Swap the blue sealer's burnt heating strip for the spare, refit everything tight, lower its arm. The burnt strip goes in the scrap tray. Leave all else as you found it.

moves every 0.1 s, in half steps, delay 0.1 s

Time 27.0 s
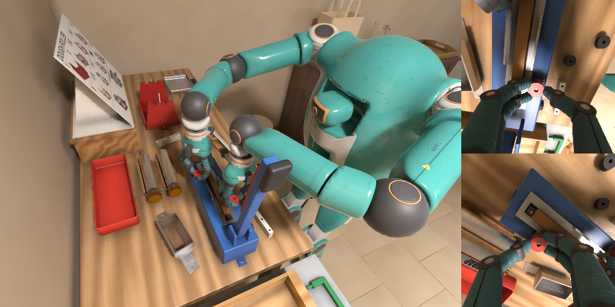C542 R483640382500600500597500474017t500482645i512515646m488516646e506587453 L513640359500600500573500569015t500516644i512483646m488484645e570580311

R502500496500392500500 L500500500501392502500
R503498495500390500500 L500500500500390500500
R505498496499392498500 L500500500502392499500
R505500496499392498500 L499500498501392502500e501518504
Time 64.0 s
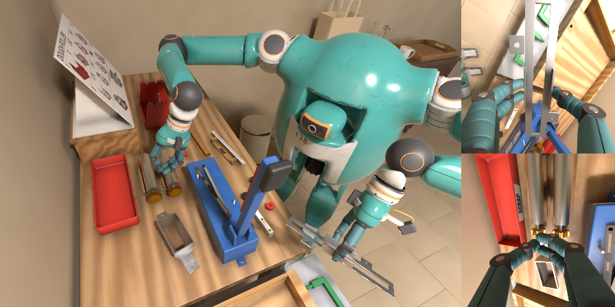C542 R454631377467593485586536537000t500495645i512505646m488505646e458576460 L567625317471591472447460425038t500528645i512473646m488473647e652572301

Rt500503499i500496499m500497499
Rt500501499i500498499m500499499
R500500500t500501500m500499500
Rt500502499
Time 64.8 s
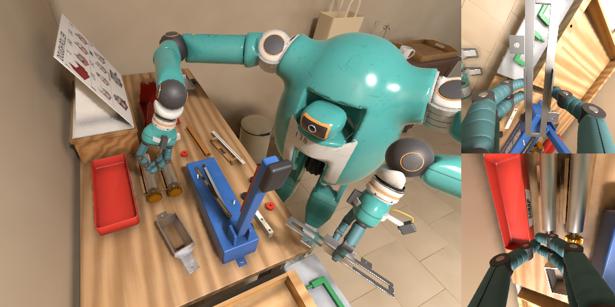C542 R452632377469594486586534538000t500495645i512504646m488505646e458576459 L567625317471591472447460425038t500528645i512473646m488473647e652572301

R586498459516494470500i500512500m500511500
R594498455516494467500
R595498457516494467500
R596500458515494466500
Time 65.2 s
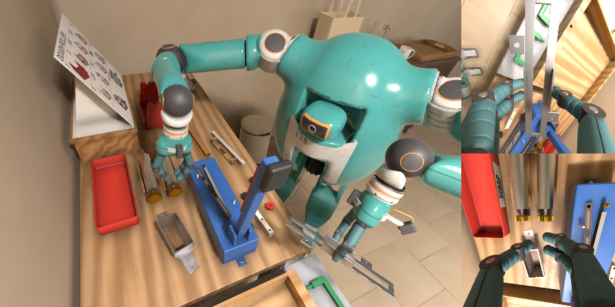C542 R473631367494600497589507544017t500482645i512516646m488517646e459583439 L567625317471592472447460425038t500528645i512473646m488473647e652572301

R595500457515494466500e518512423
R594504453515494466500e521502423
R588508449514494467500e526510424
R568518454510494472500
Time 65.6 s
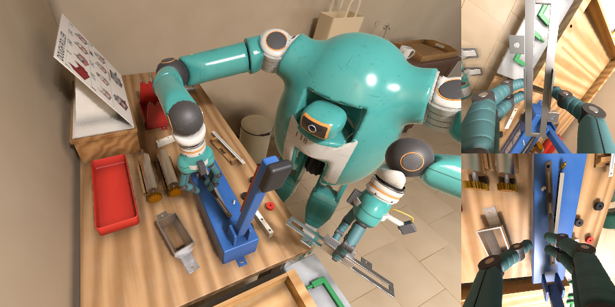C542 R494632357520598509585478548018t500482645i512517646m488518646e464585421 L567625317471591472447460425038t500528645i512473646m488473647e652572301

R541522462507496478500
R518516479
R506506492
hold
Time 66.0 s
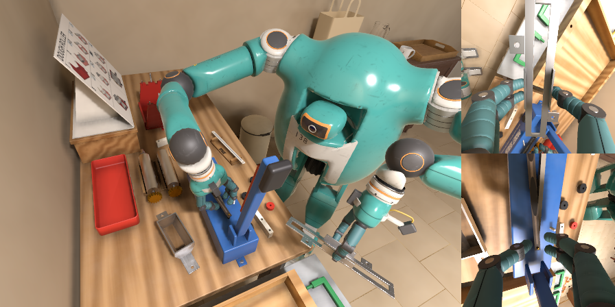C542 R503635351532594515580465548018t500482645i512517646m488518646e467588415 L567625317471592472447460425038t500528645i512473646m488473647e652572301

R500500500500500500500
hold
hold
R507510499495500507500
R514520495491500514500
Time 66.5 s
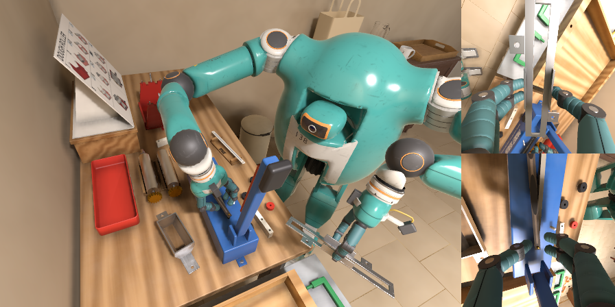C542 R503635350531594514581466548018t500482645i512517646m488518646e467589415 L567625317471592472447460425038t500528645i512473646m488473647e652572301

R516524497493500514500
R511522498495498510500
R507520499
R504516502
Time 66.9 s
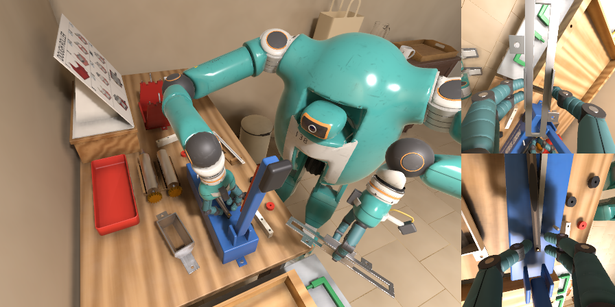C542 R506640350523597510583475551018t500482645i512517646m488518646e468590414 L568625317471591472447460425038t500528645i512473646m488473647e652572301

hold
Rt500499501
hold
R500502500
Rt500498501
hold
R501504502500500500500t500502501i500496500m500497500
R501504502498500504500t500503501i500495500m500496500
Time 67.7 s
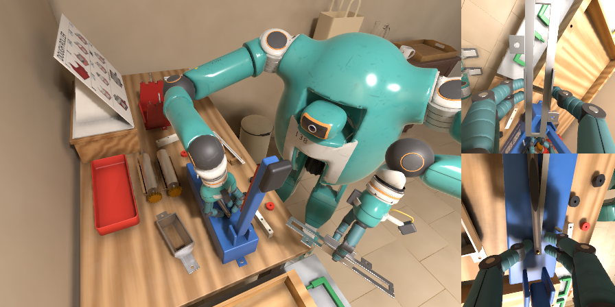C542 R506642350523597509583476551018t500483645i512517646m488518646e468591415 L567625317471592472447460425038t500528645i512473646m488473647e652572301

R501504502495502507500t500504500m500496500
Rt500504500i500495500m500496500
Rt500499500i500495500m500496500
Ri500501500m500496500
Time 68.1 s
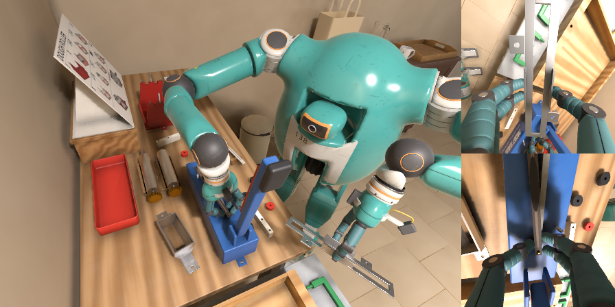C542 R506642350519598507584480551010t500486645i512513647m488514646e468591415 L567625317471592472447460425038t500528645i512473646m488473647e652572301

Rt500503499i500497499m500499499
Rt500509497i500494497m500496498
R500502500t500514495i500490496m500492497
Rt500513494i500489495m500491496
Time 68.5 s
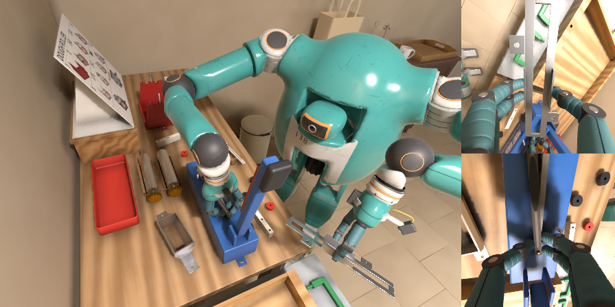C542 R506642350519598507584480551008t500487645i512512647m488512646e468591415 L567625317471592472447460425038t500528645i512473646m488473647e652572301

Rm500490496
Rt500512495
Ri500489496
hold
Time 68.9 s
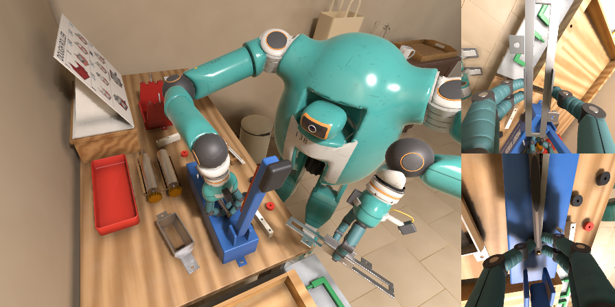C542 R506642350519598507584480550007t500488645i512512646m488512646e468591415 L567625317471591472447460425038t500528645i512473646m488473647e652572301

R500498500
R500494500
R500490500
R500488500
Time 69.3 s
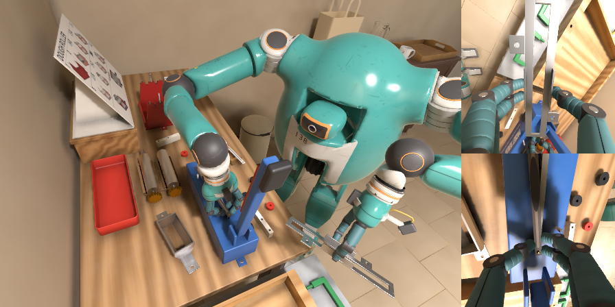C542 R506641350520598507584480551007t500488645i512512646m488512646e468591415 L567625317471591472447460425038t500528645i512473646m488473647e652572301

R500488500
R500486500501500502500
R500484500
R500482500
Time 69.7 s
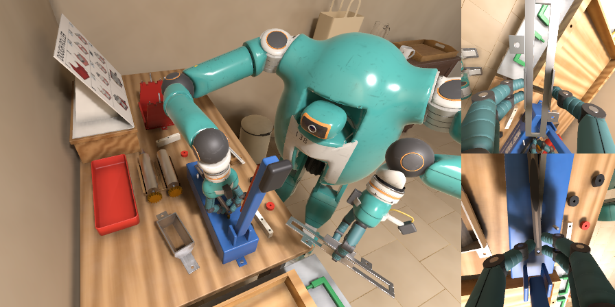C542 R506638350519598508584480550007t500488645i512512647m488512646e467589415 L567625317471591472447460425038t500528645i512473646m488473647e652572301

R500482500
R500484500
R500492500
hold
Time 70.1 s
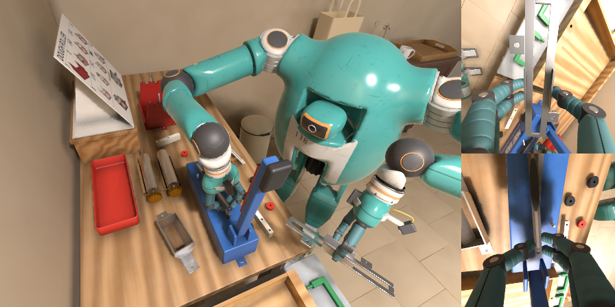C542 R506635350519598507584480550007t500488645i512512647m488512646e467587414 L567625317471591472447460425038t500528645i512473646m488473647e652572301

R500500500
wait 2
R481492503497500508500
R461486504492502518500
R443484507488502526500
